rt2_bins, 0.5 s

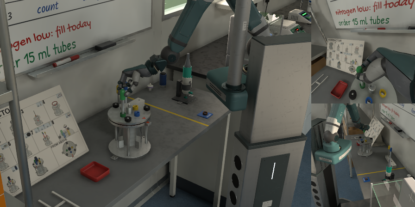R 103 564 277, -44 56 -70, 78 63 1, 9, tips 16 28 124, 16 59 126, 7 45 63. Base. Camera -1306 891 956, 85 -28 -45, -30 -95 2

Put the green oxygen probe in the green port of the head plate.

0 128 128 84 128 128 128 255 128 128 128 128 128 128 128 128 128 128 128 128
